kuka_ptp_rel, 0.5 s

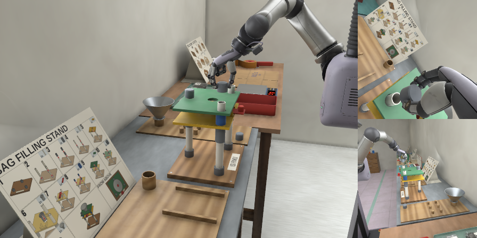R joints 140 15 70 106 -81 -65 78, 434 102 330, 0 0 -100, 98 19 0, 27, tips 13 18 104, 20 57 106, 5 57 105, -8 36 46. Torso joints 766. Base. Camera 248 1103 617, 29 -88 -37, -95 -31 -1

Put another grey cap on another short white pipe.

PTP_REL {A1 -0.21, A2 -0.67, A3 -0.67, A4 0.71, A5 -1.55, A6 0.64, A7 1.61}
GRIP(11.8)
